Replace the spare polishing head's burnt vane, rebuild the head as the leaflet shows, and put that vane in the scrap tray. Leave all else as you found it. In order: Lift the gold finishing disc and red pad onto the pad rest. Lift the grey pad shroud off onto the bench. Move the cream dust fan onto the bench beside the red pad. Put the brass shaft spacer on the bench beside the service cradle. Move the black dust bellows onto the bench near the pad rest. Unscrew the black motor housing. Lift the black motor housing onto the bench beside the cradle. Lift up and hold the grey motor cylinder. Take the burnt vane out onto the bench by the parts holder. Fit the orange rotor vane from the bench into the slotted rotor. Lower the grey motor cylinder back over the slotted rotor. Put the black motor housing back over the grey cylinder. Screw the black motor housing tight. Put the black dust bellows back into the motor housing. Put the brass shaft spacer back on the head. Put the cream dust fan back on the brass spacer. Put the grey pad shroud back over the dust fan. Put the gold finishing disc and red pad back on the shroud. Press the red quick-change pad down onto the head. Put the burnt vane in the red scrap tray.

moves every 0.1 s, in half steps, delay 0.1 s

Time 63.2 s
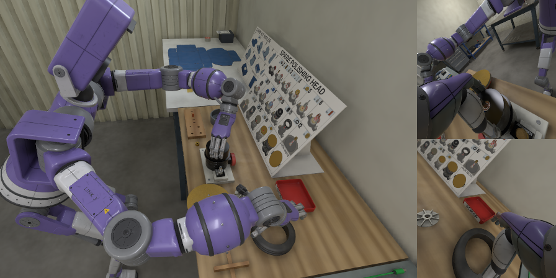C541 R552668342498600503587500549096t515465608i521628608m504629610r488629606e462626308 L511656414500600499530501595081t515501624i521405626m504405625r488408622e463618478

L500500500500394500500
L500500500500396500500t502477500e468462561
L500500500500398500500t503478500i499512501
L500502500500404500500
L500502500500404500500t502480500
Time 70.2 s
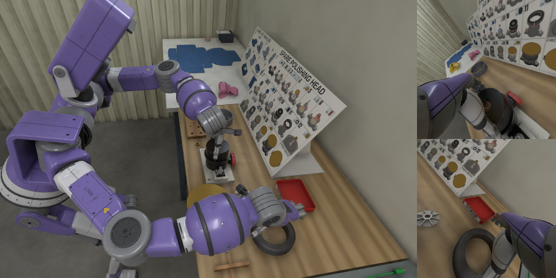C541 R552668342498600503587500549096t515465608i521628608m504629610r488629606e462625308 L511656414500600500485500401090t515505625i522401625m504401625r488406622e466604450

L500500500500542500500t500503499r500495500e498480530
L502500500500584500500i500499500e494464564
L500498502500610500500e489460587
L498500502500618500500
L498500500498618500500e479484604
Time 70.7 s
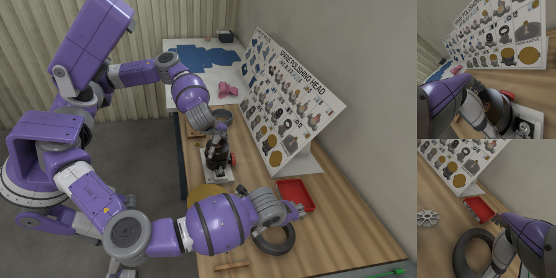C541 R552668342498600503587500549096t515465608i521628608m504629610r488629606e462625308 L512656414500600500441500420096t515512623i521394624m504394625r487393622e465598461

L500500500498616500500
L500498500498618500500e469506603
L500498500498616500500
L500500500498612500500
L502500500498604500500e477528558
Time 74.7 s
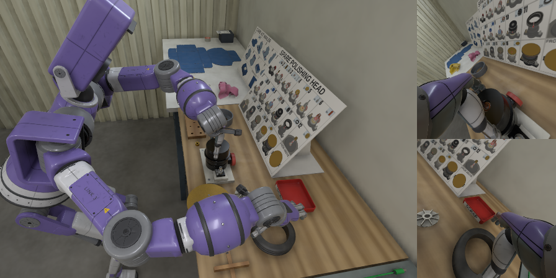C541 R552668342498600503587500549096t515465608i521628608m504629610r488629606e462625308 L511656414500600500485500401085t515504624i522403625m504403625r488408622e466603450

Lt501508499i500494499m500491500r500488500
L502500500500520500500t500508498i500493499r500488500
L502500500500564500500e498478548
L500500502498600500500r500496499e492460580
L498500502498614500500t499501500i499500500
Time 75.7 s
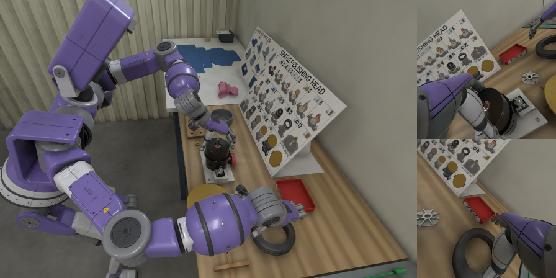C541 R552668342498600503587500549096t515465608i521628608m504629610r488629606e462625308 L511656414500600500402500481096t515512623i521394624m504394625r487393621e461597479

L502500500498606502500e474526567
L502500502498600500500
L504498500498594500500
L502500500498592500500
L504500499498592502500
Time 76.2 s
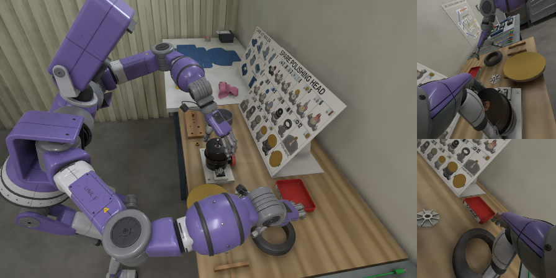C541 R552668342498600503587500549096t515465608i521628608m504629610r488629606e462625308 L511656414500600501432499573096t515512623i521394624m504394625r487393621e455603494

L502500500498596502500e519574474
L502500500498604500500t500497501i500503501m500503500r500504500
L500502502498610500500t500491501i500508501m500509500r500510500
L500500500500604500500t500489501i500511501m500512500r500513500
L498500498500566500500t500494500i500505500m500505500r500506500
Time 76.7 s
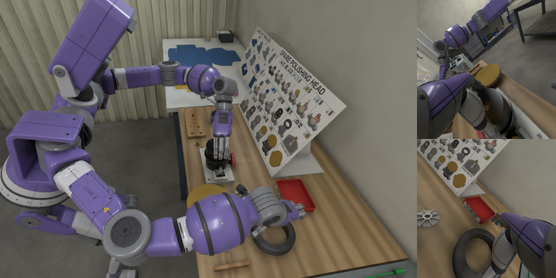C541 R552668342498600503587500549096t515465608i521628608m504629610r488629606e462625308 L511656414500600499514501599091t515506624i521400626m504400625r487400621e461617485

L500500498500526500500t500495500i500498500m500505500r500504500
Lt499491502i500503501m500501500r500503500
L500500500t499480502i500511501m500505500
Lt500469500i500518501m500508500
Lt500464498i500518501m500510500
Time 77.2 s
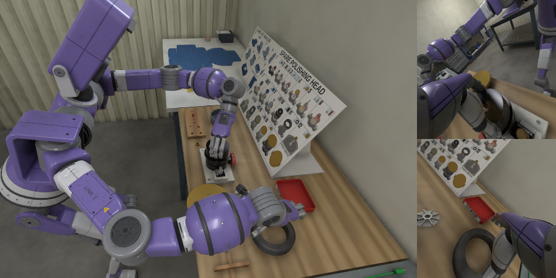C541 R552668342498600503587500549096t515465608i521628608m504629610r488629606e462625308 L511656414500600499534501594082t517502625i521405626m504405625r488408621e464618477

L500500498502490500500t500464498i499518501m500510500
L500500498502448500500m500511500r500502500e484498550
L500502498502408500500t501467498
L500500500500392498500e465476584
L502500500500396500500t501469499i499517501m500510500
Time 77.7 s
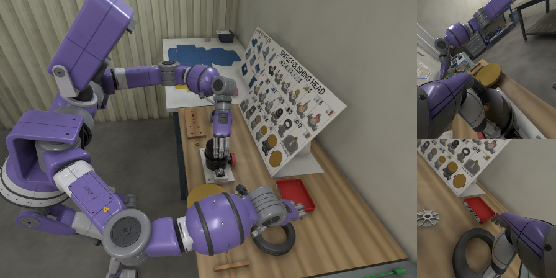C541 R552668342498600503587500549096t515465608i521628608m504629610r488629606e462625308 L511656414499600500501500600080t516500625i521405626m504405625r488409621e461617486

L502502500500400500500t500470499
L500502500500402500500
L500502500500404502500
L502502500500402502500
L502502500502396502500
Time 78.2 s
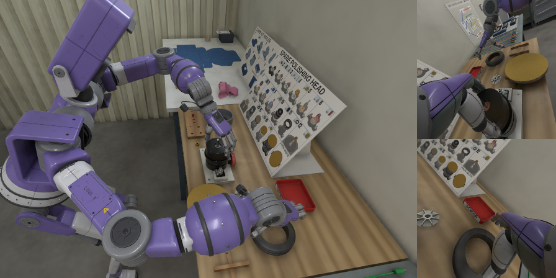C541 R552668342498600503587500549096t515465608i521628608m504629610r488629606e462625308 L511656413500600499419500558080t516500625i521405626m504404625r487409621e456608495

L502502500502390502500
L502502500502384502500
L502502502502380502500e534486401
L502502502502380502500
Re500500500 L502502502502382502500t501471499e521486394
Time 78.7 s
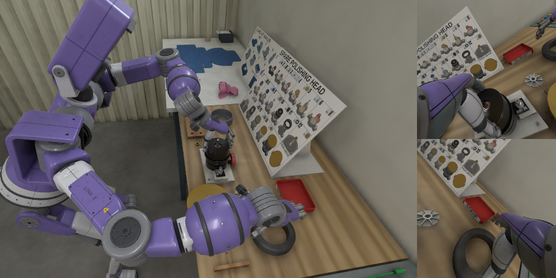C541 R552668342498600503587500549096t515465608i521628608m504629610r488629606e462625308 L511655413500600500407500463080t517500625i522405626m504405625r487409621e462603479

L500502502500384502500t501478500i499513501m500508500e511474393
L500502502500382502500t500492501i500504501m500503500
L500502502500390502500t499500500i500499500m500499500r500499500
L498502502500430502500t499501500i500498500m500498500r500498500
L498502502500472502500t500501500i500498500m500497500r500497500
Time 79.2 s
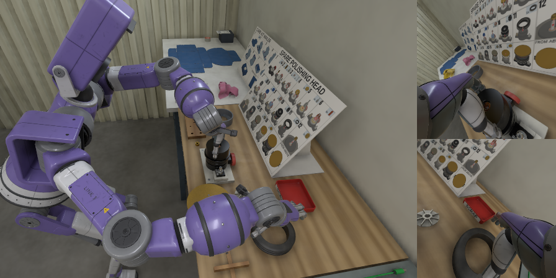C541 R552668342498600503587500549096t515465608i521628608m504629610r488629606e462625308 L512655413501600500480500402084t517503625i522404626m504404625r487409621e466602453

Lt500501500i500498500m500497500r500497500
Lt501504500i500495500m500494500r500493500
L502500500500504500500t500508499i499493499m500492500r500490500
L502500500498538500500t499508498e498482532
L502500500498582500500t499504499i499497499r500493500e494462564
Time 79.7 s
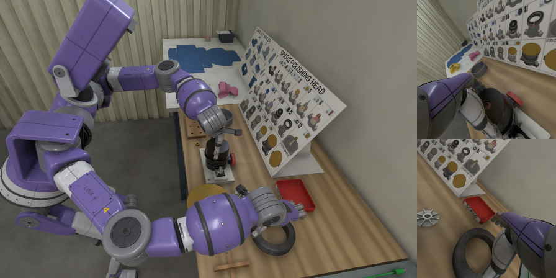C541 R552668342498600503587500549096t515465608i521628608m504629610r488629606e462625308 L511656414500600500482500402096t516510624i522396625m504396625r487399622e466603450

L500498500500608500500r500495500
L498500500500616500500e484470597
L498500500498618500500
L498500502498616500500
L500498500498616500500e471510601
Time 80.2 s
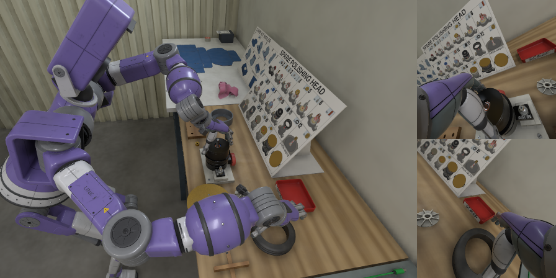C541 R552668342498600503587500549096t515465608i521628608m504629610r488629606e462625308 L511656414500600500409500459096t515512623i521394624m504394625r487393621e463596471

L500500500498616500500
L502500500498610500500e470520577
L502500502498602500500
L502498500498596500500
L502500500498592502500
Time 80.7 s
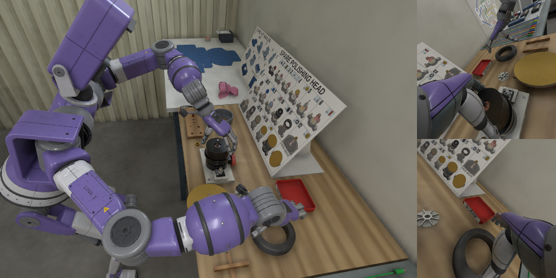C541 R552668342498600503587500549096t515465608i521628608m504629610r488629606e462625308 L511656414500600501415500553096t515512623i521394624m504394625r487393621e456600492

L504498500498590502500
L504500500498592502500e514570488
L502500498498598500500
L500502500498606500500t499495501i500505501m500505500r500506500
L500500500500612500500t499489501i500511501m500511500r500512500
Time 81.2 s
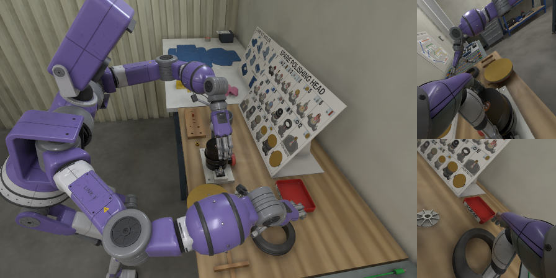C541 R552668342498600503587500549096t515465608i521628608m504629610r488629606e462625308 L511655414500600500483500599096t516512623i521394624m504394625r487393621e458614492

L500500498500590500500t500492501i500509501m500512500r500512500
L500500498500548500500t500494500i500499500m500505500r500505500
L500500500500516500500t500498500i500501500m500499500r500505500
Lt500483502i500510501m500503500
Lt501469500i500520501m500508500
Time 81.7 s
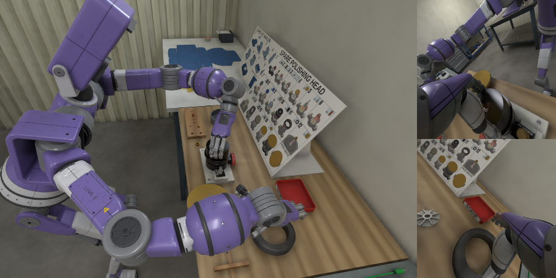C541 R552668342498600503587500549096t515465608i521628608m504629610r488629606e462625308 L511656414500600499534501594085t515503624i521403626m504403625r487407622e464617477

Lt502461498i499521501m500511500
Lt501465498i499519501
L500500500502474500500t501467498r500501500
L500500498502430500500t501470499i499518501
L500500500500400500500t502471499m500509500e465486590
L500500500500394500500t501472499i499517501r500501500
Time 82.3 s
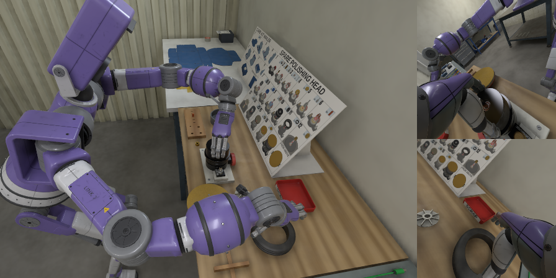C541 R552668342498600503587500549096t515465608i521628608m504629610r488629606e462625308 L511656414500600500512500599080t515500625i521405626m504405625r487409621e462617483

L500500500500396500500
L500500500500400500500t501473500
L500502500500404500500m500508500
L500502500500404502500e503470488
L500502500500400502500m500509500
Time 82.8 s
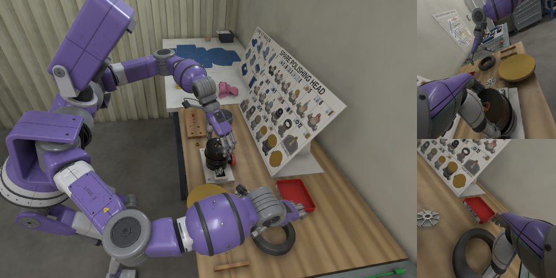C541 R552668342498600503587500549096t515465608i521628608m504629610r488629606e462625308 L511655414500600500431500572080t515500625i521405626m504405625r487409621e455608495

L502502500500396502500t502472499i499518501
L502502500502388502500t502471499i499519501m500510500
L502502500502382502500e533478411
L502502500502382502500t502471499
L502502502502380502500
